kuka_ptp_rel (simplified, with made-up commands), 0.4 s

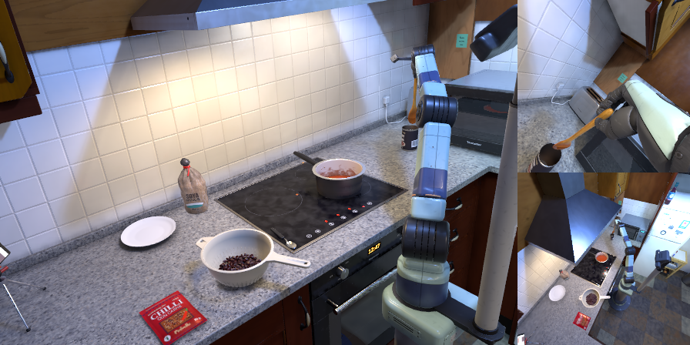R joints 59 38 16 37 -18 36 10, 509 -638 375, 34 -44 -83, 46 -69 55, 4, tips 16 37 124, 21 55 125, 5 57 124, -12 52 122, -28 54 109. Camera -501 869 755, 76 -49 -41, -58 -81 -11

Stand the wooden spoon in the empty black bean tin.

PTP_REL {A1 -0.43, A2 -0.84, A3 -0.91, A4 3.48, A5 -0.51, A6 -2.58, A7 1.51}
GRIP(0.0)
